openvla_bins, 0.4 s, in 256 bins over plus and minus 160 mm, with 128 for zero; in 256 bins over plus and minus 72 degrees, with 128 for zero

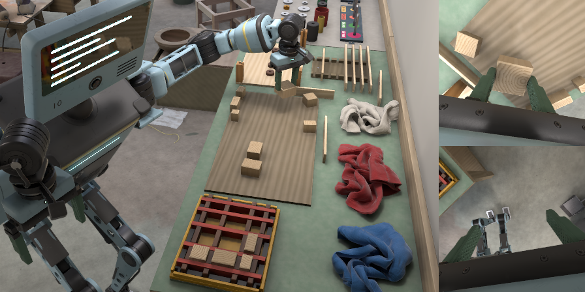R -304 164 854, 1 78 62, -60 50 -62, 110. L 228 -210 1588, 1 79 62, -89 29 -35, 52. Base. Camera 930, -1 -78 -62

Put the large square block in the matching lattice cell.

128 128 128 128 128 128 255 106 165 68 129 136 134 98 128 128 128
